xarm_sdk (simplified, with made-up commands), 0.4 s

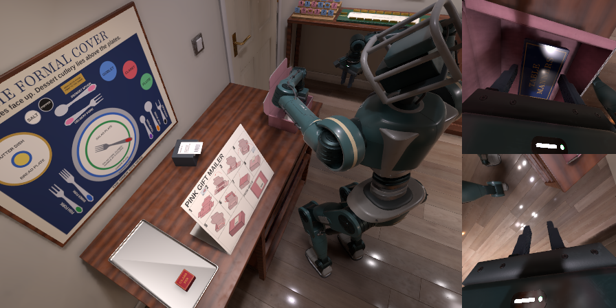R 460 -209 172, 1 0 -100, 99 13 0, 32. L 564 11 42, 0 0 -100, -81 -59 0, 82. Base. Camera -356 680 978, 63 -18 -76, -39 -91 -11
right.set_servo_cartesian([459.7, -208.9, 172.5, 179.7, 0.1, 97.5])
right.set_gripper_position(250)
left.set_servo_cartesian([563.8, 10.8, 41.7, -179.8, 0.1, -54.0])
left.set_gripper_position(633)
base.move(0.0, 0.0, 0.0)

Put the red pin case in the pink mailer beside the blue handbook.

right.set_servo_cartesian([459.5, -208.9, 172.4, 179.7, 0.1, 97.5])
left.set_servo_cartesian([563.2, 11.6, 59.6, -179.7, 0.1, -54.0])
base.move(0.1, 0.0, 0.0)
